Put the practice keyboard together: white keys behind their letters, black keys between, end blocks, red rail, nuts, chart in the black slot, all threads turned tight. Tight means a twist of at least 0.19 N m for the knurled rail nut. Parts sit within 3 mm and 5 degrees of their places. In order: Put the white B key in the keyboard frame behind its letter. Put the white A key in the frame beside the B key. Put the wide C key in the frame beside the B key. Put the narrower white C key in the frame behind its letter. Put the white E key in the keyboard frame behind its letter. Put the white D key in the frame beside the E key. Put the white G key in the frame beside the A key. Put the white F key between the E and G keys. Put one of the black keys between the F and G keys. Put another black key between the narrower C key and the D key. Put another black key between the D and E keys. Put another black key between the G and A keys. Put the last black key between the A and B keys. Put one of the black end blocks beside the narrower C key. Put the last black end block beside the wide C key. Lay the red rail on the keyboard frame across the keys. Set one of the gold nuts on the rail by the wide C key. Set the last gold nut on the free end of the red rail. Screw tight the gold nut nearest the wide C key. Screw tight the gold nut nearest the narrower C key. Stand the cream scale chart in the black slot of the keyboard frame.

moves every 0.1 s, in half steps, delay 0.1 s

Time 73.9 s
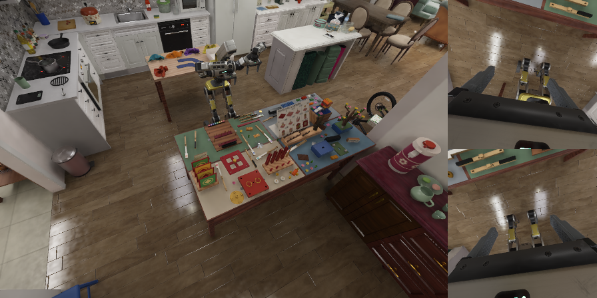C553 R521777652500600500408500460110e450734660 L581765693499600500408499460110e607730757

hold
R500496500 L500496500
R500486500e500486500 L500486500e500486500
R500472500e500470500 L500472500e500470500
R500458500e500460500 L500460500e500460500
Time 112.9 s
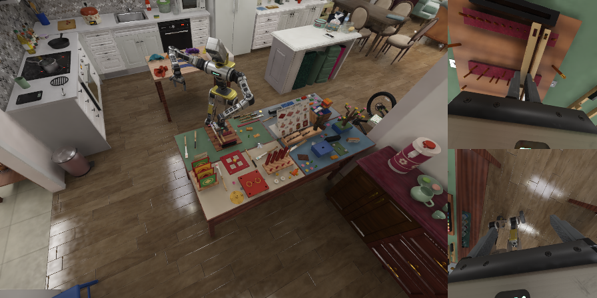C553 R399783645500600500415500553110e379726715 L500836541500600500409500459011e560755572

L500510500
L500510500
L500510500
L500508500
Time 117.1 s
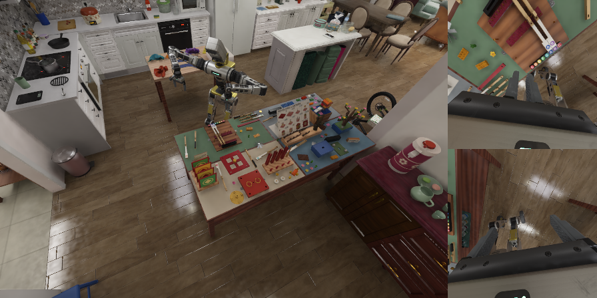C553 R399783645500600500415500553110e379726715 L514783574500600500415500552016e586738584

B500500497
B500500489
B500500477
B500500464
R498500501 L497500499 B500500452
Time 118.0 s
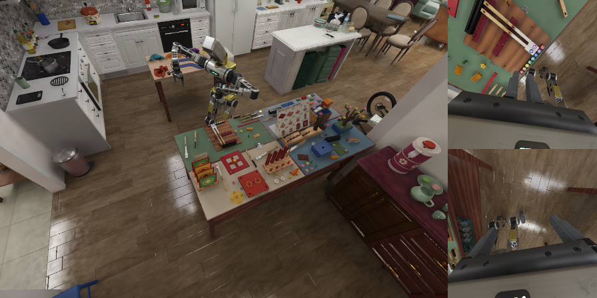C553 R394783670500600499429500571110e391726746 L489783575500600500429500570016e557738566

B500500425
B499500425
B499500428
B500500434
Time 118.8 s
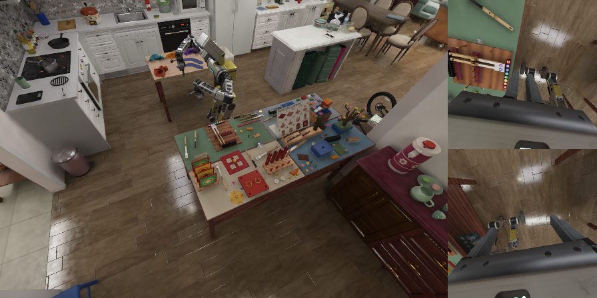C553 R397783715500600499463500593110e423726784 L447783589500600500463500593016e508738554

R499500498 B500500484
L503500498500498500500
R499500498 B505500500
B513500501
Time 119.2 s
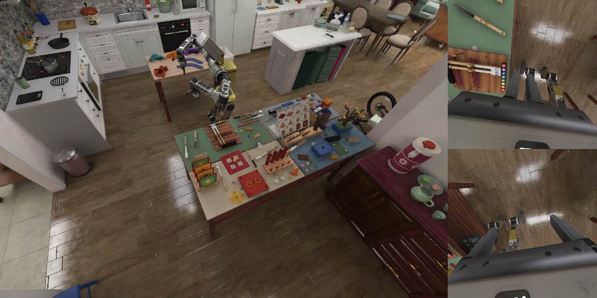C553 R398783719500600500467500594110e425726786 L443783591500600500466500594016e504738554

B521500500
B528500500
B535500499
B541500499
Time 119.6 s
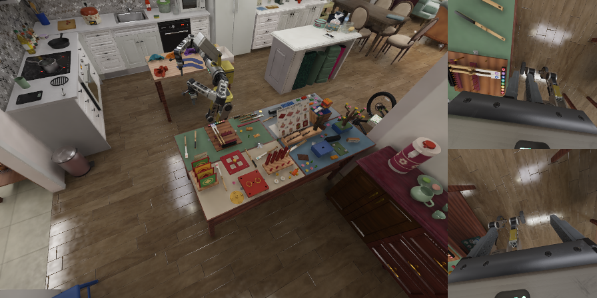C553 R389783716499600500466500594110e414726782 L434783588500600500466500594016e493738550

B547500500
B552500500
B557500499
B561500499
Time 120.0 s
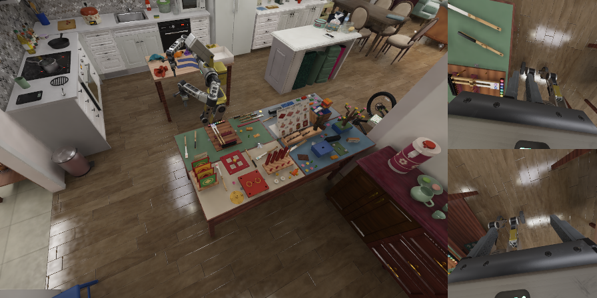C553 R369783708500600500467500594110e393726774 L414783581500600500466500594016e472738543

B565500500
B568500500
B569500500
B570500499
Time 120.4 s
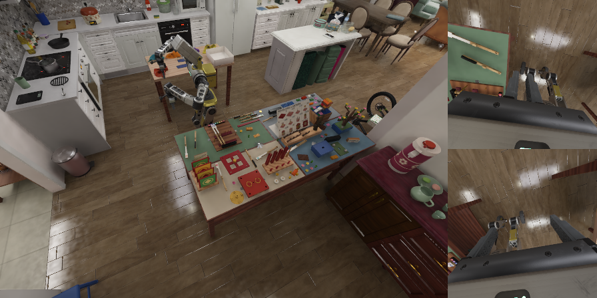C553 R341783699500600500467500594110e365726764 L386783571500600500466500594016e444738533

B571500499
B571500499
B569500500
L500500500 B567500500
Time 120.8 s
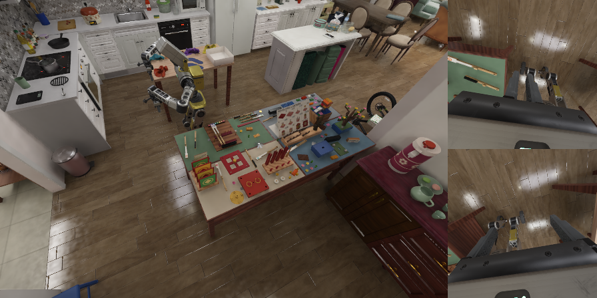C553 R311783689500600500467500594110e336726754 L356783561500600500467500594016e414738522

B564500500
B560500499
B556500499
B551500500
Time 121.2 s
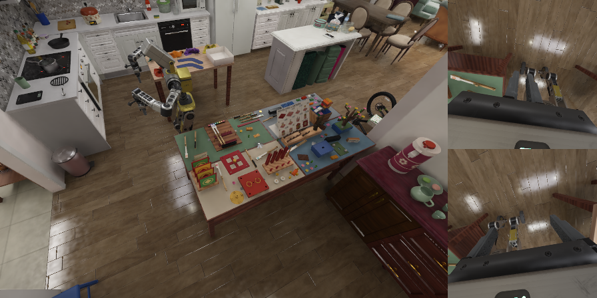C553 R285783680500600500467500594110e311726745 L330783552500600500467500594016e388738514

B546500500
B540500500
B533500500
B526500500
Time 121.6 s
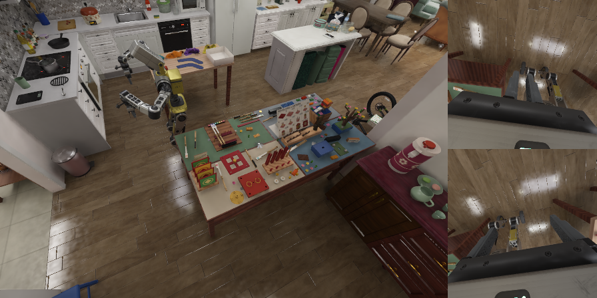C553 R267783673500600500467500594110e294726739 L311783545500600500467500594016e371738508

B519500499
B512500500
B506500501
B505500505
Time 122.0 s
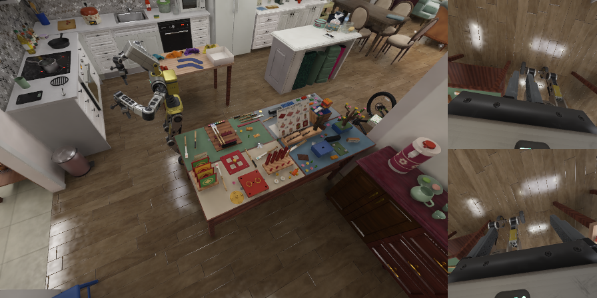C553 R260783671500600500467500594110e288726737 L304783543500600500467500594016e366738506

B511500513
R499500498 B521500524
B530501534
B538502543
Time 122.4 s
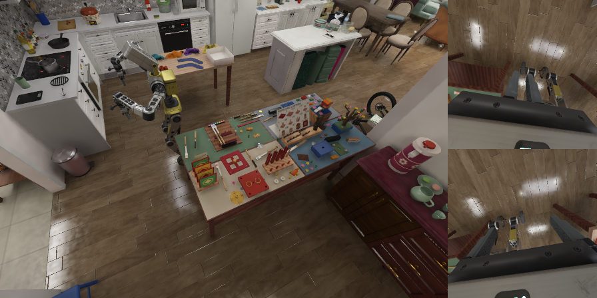C553 R253783663499600500462500593110e274726729 L304783538500600500462500592016e367738503

B545502552
R498500497 L501502497 B552502559
R498502497 B557503565
B561504570
